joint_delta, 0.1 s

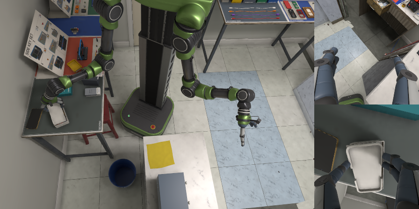R joints 20 9 97 -15 -65 -162, 557 -426 60, 3 -8 -100, -80 60 -7, 74, tips 0 -47 145, 12 44 147, -12 44 147. L joints 82 12 118 46 -91 89, 252 739 247, 20 61 -77, 97 -23 7, 126, tips 0 75 145, 12 -74 147, -12 -74 147. Torso joints 680. Base. Camera 856 377 1332, -44 -15 -89, -43 90 6

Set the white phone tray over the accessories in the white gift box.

R497499494497508505485t500510500i500491500m500492500 L499500500499500500500 B500500500
